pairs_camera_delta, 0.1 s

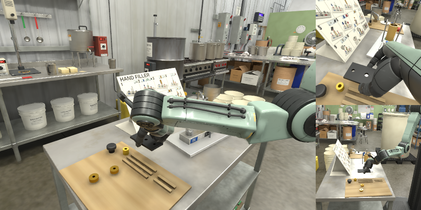R -39 122 635, -39 68 62, 69 -23 69, 32, tips 20 21 149, 20 90 150, 8 53 77, -13 50 69. Base. Camera 437, 3 -93 -36

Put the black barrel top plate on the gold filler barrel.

position x=+25 y=-36 z=+23 rotation rx=+0.5 ry=+0.9 rz=+0.1 grip=-15 thumb thumb_x=+1 thumb_y=+19 thumb_z=-3 index index_x=+2 index_y=-18 index_z=-3 middle middle_x=+0 middle_y=+0 middle_z=+0 ring ring_x=-1 ring_y=+1 ring_z=-2 | base forward=+0 left=+0 turn_left=+0.0
